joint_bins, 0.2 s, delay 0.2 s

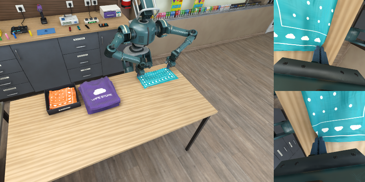R joints 93 44 -114 117 -84 75 -20, 325 -170 24, -26 -1 -96, 96 0 -26, 2. L joints 92 47 -113 118 95 -75 -23, 326 183 23, -25 0 -97, -97 1 25, 2. Torso joints 354. Base. Camera 1437 -784 1102, -61 34 -72, 43 90 6

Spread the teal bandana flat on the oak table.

128 128 128 128 128 128 129 40 128 128 128 128 128 128 128 40 128 128 128 128
